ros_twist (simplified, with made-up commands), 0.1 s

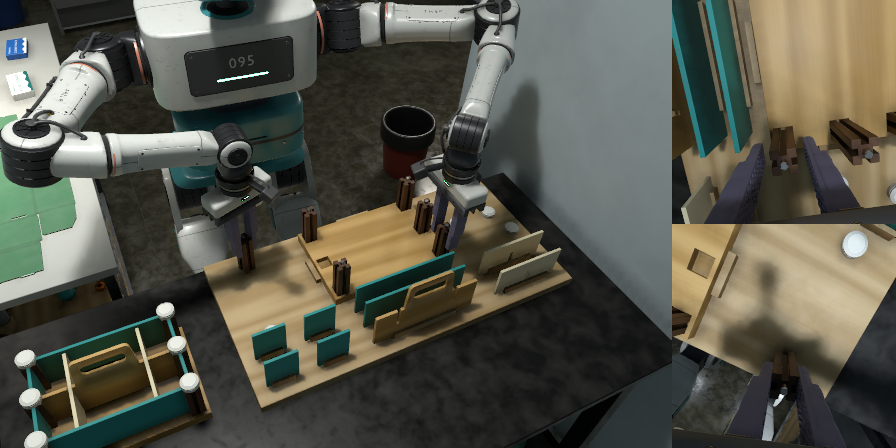R 323 -66 90, 0 0 -100, 40 -92 0, 25. L 433 331 99, 0 0 -100, -100 -10 0, 44. Base. Camera 1124 -184 986, -64 25 -72, 34 94 2

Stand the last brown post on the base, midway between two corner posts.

right_twist: {linear: {x: 0.016, y: 0.044, z: 0.047}, angular: {x: 0.00, y: 0.00, z: -0.13}}
right_gripper: {position: 0.000}
left_twist: {linear: {x: 0.003, y: -0.006, z: 0.062}, angular: {x: 0.00, y: 0.00, z: 0.00}}
left_gripper: {position: 0.044}
cmd_vel: {linear: {x: 0.000, y: 0.000}, angular: {z: 0.00}}
